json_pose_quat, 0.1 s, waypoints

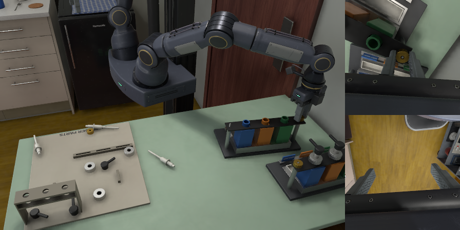R 250 -278 305, 0 0 -100, 0 100 0, 110. L -271 692 132, 0 0 -100, -100 -6 0, 24. Base. Camera 510 1196 775, -37 -69 -62, -88 47 1
{"right": {"position": [0.250, -0.278, 0.305], "rotation": [0.000, 0.000, 1.000, 0.000], "gripper": 0.110}, "left": {"position": [-0.271, 0.692, 0.132], "rotation": [0.000, -0.729, 0.685, 0.000], "gripper": 0.024}, "base": [0.000, 0.000, 0.000]}

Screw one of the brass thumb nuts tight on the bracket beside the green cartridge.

{"right": {"position": [0.250, -0.279, 0.305]}, "left": {"rotation": [0.000, -0.728, 0.686, 0.000], "gripper": 0.036}, "base": [0.000, 0.000, -0.001]}
